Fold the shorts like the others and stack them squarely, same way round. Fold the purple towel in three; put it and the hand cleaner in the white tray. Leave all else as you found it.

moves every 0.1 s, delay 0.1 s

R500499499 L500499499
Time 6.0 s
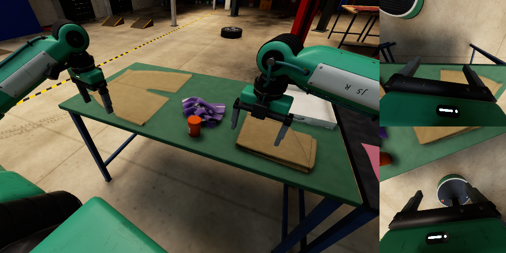C541 R539589337500600499584500446110e608544274 L417588372500600499416501555110e359572312 E533540

E490506
E464522
E431542
R501499498 L501498498 E404559
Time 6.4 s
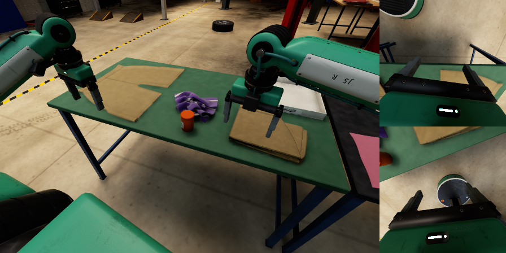C545 R525587342500600499590499457110e601542288 L400586362500600499410501544110e349570295 E526544

E395564
E406557
E436539
hold
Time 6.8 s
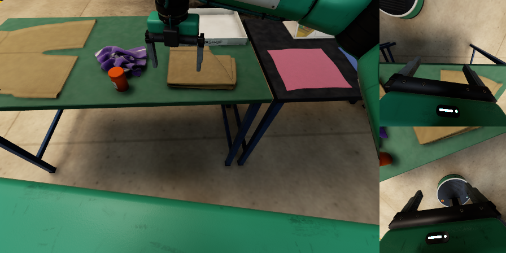C559 R477582347501600499600499496110e568536328 L354581316501600500400501505110e334565235 E503559

hold
hold
hold
hold
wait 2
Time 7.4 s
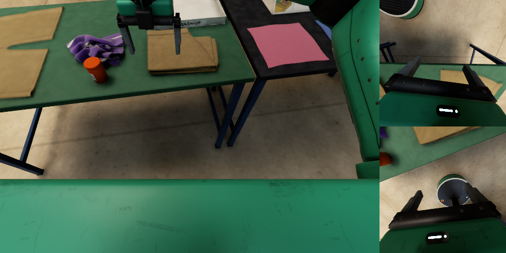C561 R472581347501600499600499501110e563536331 L350580310501600500400501500110e333564228 E500560

B501502500
B502506501
B504512501
B507517502
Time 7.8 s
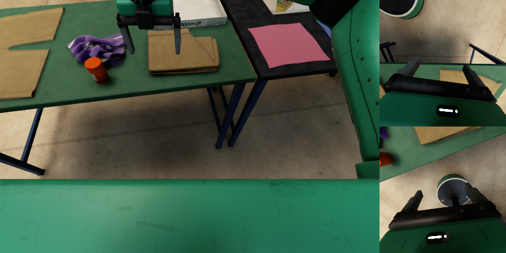C561 R471581347500600499600500501110e562536332 L350580310500600500400500500110e333564228 E500560

B509522503
B511527503
B512532503
B514537504
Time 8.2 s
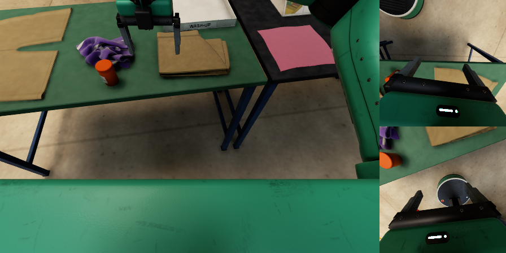C561 R471581347500600499600500501110e562536331 L350580310501600500400501500110e333564228 E500560

B516542505
B518546506
B519549506
B520553506
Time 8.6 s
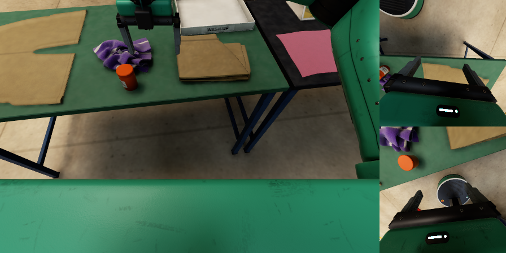C561 R471581347501600499600499501110e563536331 L350580310501600500400501500110e333564228 E500560

B521556506
B523560507
B524562507
B525565507
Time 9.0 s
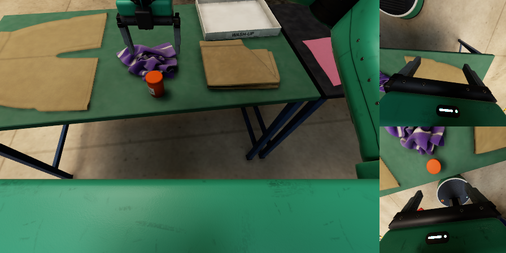C561 R472581347501600499600499501110e563536332 L350580310501600500400501500110e333564228 E500560

B525566508
B526568508
B526569508
B527569508
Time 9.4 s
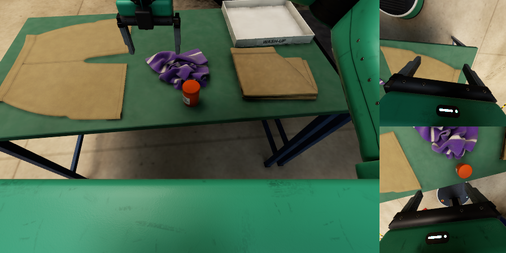C561 R472581347501600499600499501110e563536331 L350580310501600500400501500110e333564228 E500560

B527569508
B527569508
B526569508
B525567508
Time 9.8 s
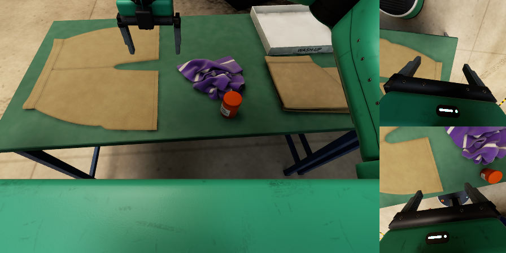C561 R472581347501600499600499501110e563536331 L350580310501600500400501500110e334564227 E500560

R501499498 B525566508
B525565507
B524562507
B523559507
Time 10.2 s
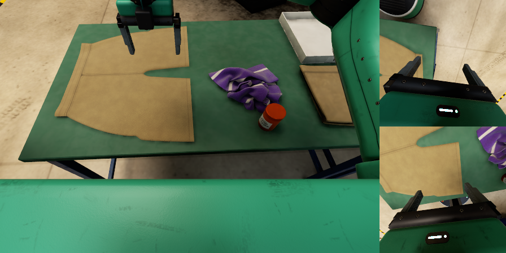C561 R472581347501600499600499501110e563536331 L350580310501600500400501501110e334564228 E500560

B521556507
B520553506
B519549505
B518546505
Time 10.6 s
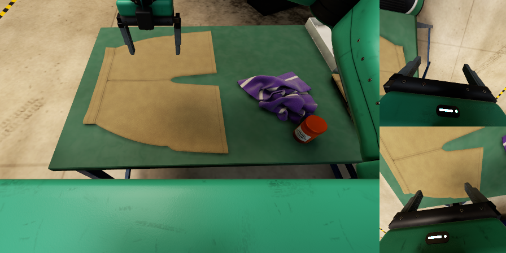C561 R472581347501600499600499501110e564536331 L350580310501600500400501500110e334564228 E500560

B516541505
B514536504
B512532504
B510527503
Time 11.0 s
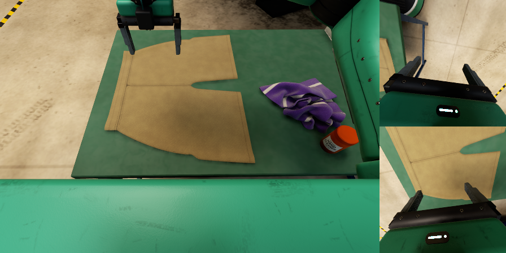C561 R472581347501600499600499501110e564536331 L350580310501600500400501500110e334564228 E500560

B509522502
B507517502
B504511502
B502506501
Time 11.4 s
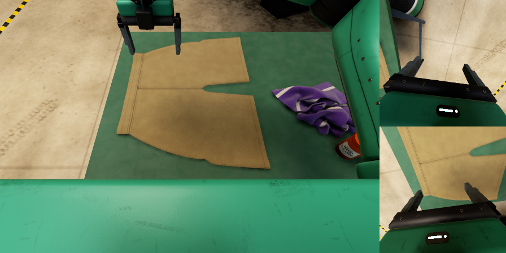C561 R472581347501600499600499501110e564536331 L351580310501600499400501500110e334564227 E500560

hold
hold
hold
hold
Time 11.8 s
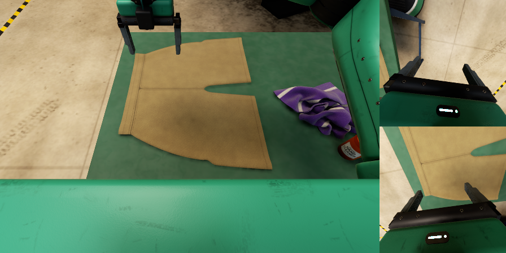C561 R472581347500600499600500501110e563536331 L350580310501600500400501500110e333564228 E500560

hold
hold
R500499498499501501500
R499500496497502503500
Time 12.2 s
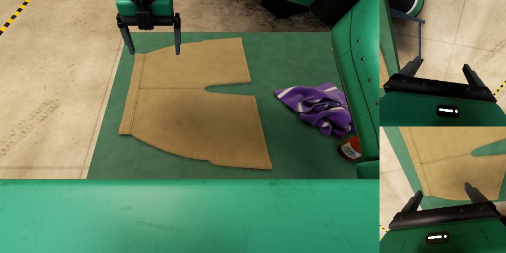C561 R472581347500600499600500500110e563536331 L350580310501600500400501500110e334564228 E500560

R497501495495502504500e500505501
R495501494493503506500e500503501
R493501492490505507500e504504500
R491500490488507509500e504508501
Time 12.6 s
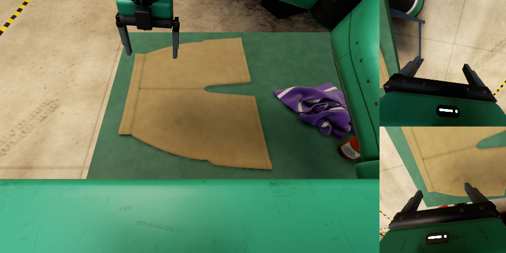C561 R469582344492599488600508495110e564538332 L350580310501600500400501500110e334564228 E500560

R489499490486508510500e505510501
R487497490484509512500e506510501
R485494490482511513500e507513501
R484489491479513514500e507513501
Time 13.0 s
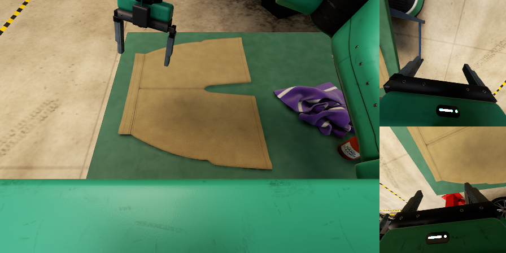C561 R463581340473591468595521477110e567542332 L350580310501600500400501500110e333564228 E500560

R483485494477515516500e509516501
R483480499475517516500e511517500
R483476505473519517500e508517501
R484471513471520517500e509518500
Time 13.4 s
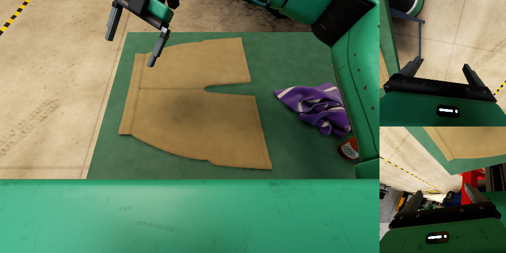C561 R455573340443565449579526445110e572548332 L350580310501600500400501500110e333564228 E500560

R487468520468522517500e511519499 Le500497501
R492466531466524517500e512521499
R498466542465525517500e513521498
R504467553462525517500e512522497
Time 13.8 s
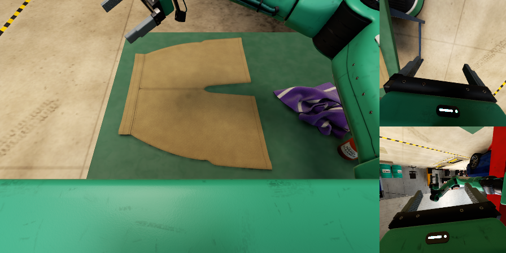C561 R450558353415522453550506413110e577555331 L350580310501600500400501500110e333564228 E500560

R512471564460526517500e511523497
R522477573458527517500e513522496
R533487581457527516500e515523494
R542499586455527516500e513525494
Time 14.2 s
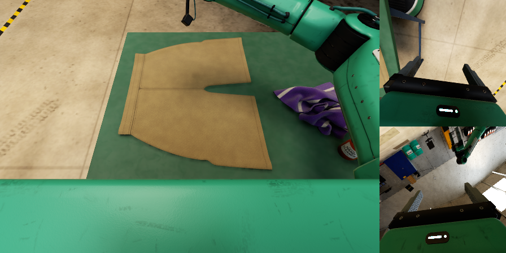C561 R459550385402481490518457412110e583564330 L350580310501600500400501500110e333564228 E500560

R552512588454526517500e513525493
R561526586453525517500e514522492
R569540582453525518500e514523491
R569545574453524518500e510519493
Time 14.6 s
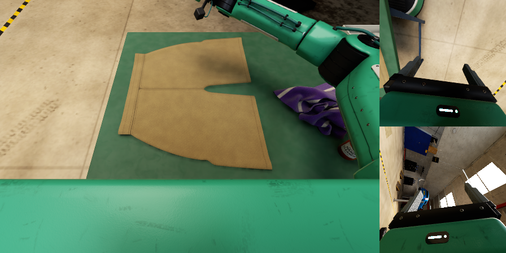C561 R483560422415470544508411456110e590574326 L350580310501600500400501500110e333564227 E500560

R560540566452522517500
R550533556452520518500
R544534545453520519500
R541539533454519520500
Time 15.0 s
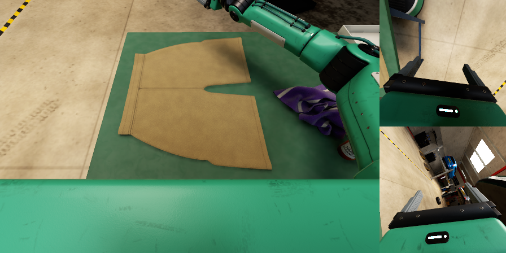C561 R506577447440497580530407519110e590576325 L350580310501600500400501500110e333564227 E500560

R537542521455518521500e492503502
R532543510456517521500e492501503
R527542501458516520500e492499503
R523538493462515515500e493496503
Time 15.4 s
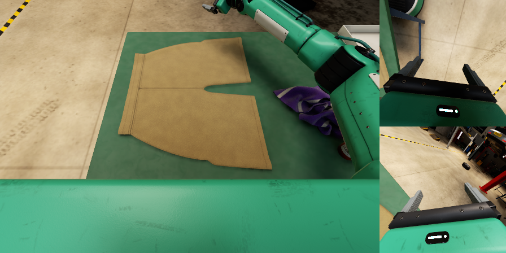C561 R520596453455537582564449558110e588577326 L350580310501600500400501500110e333564227 E500560

R522530489466516510500e493490504
R524524487469518506500
R525519485472519503500
R524516483475519502500
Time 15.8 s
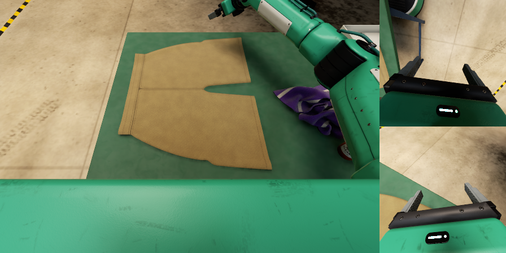C561 R530608448469568567583484554110e587573327 L350580310501600500400501500110e333564227 E500560

R524512482477520502500
R523508481479520501500
R521506481482518500500
R520504482485517499500
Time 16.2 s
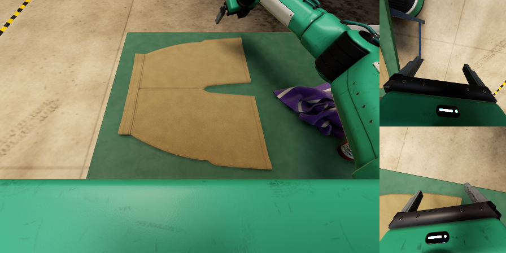C561 R539613441485586549595499530110e585569328 L350580310501600500400501500110e333564227 E500560

R518501483487516499500
R516500485488514499500
R514499487490512499500e493490503
R511499488493510499500
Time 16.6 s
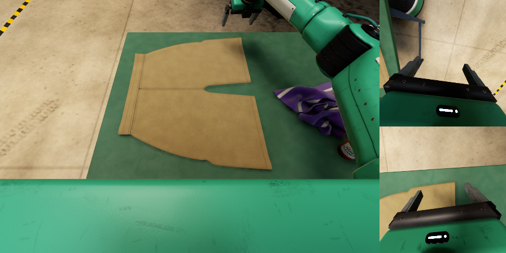C561 R546614435496594535600501509110e584566329 L350580310501600500400501500110e333564227 E500560

R509498490495508499500
R506499493496505499500
R504498496497503499500
hold
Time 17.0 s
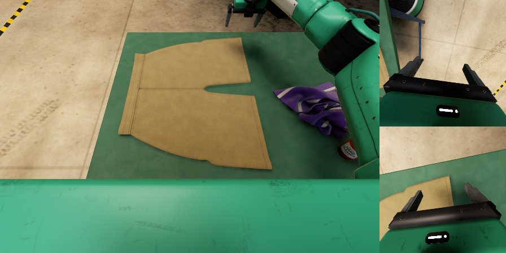C561 R548613432500596529600500500110e584564329 L350580310501600500400501500110e333564227 E500560

R501499499500500500500
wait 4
R501498498
R501498497
hold
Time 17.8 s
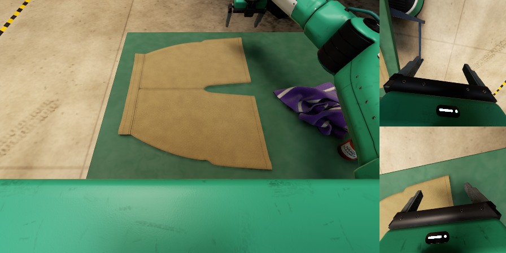C561 R549613432500596529600500500110e584564329 L350580310501600500400501500110e333564227 E500560

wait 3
L501499499
L500500499500501500500
L499502500500502499500
L498503500501502499500
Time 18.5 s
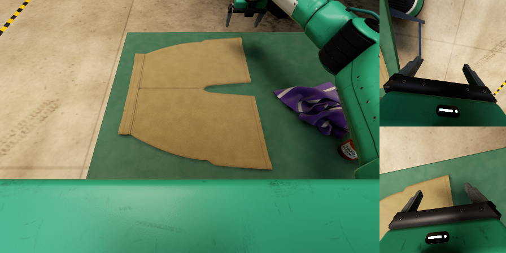C561 R549613432500596529600500500110e585564329 L350580310501600500400501502110e333564227 E500560

L497504500501502498500e501507502
L497506500501503498500
L497507502501504498500
L497509502501505498500e500505500
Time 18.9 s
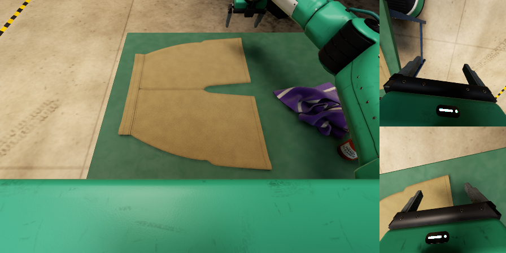C561 R549613432500596529600500500110e585564329 L348584310504600501400504506110e334568227 E500560

L497510502501506497500e501510502
L497511503501506497500e502513504
L497512505502507497500e502511504
L498515506502508496500e502513504
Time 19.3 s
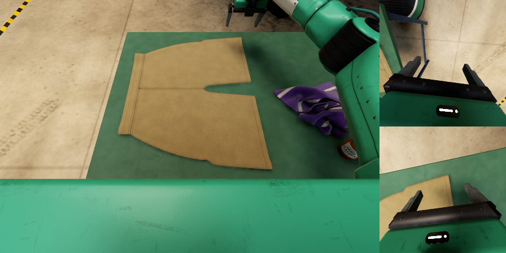C561 R549613432500596529600500500110e585564329 L347588312508600502401508515110e335573227 E500560

L499516507502509496500e502513505
L500517509503510496500e503514506
L502518511503511496500e503515508
L503519513503511496500e503514510
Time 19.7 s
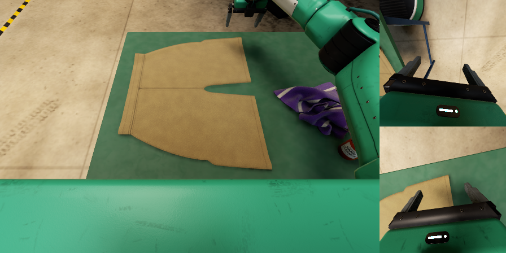C561 R549613432500596529600500500110e585564329 L346596316515599503405514529110e336580230 E500560

L506519515504512496500e504515512
L508519517504514496500e505516515
L511520519504515497500e505515518
L513520522505515497500e506516520
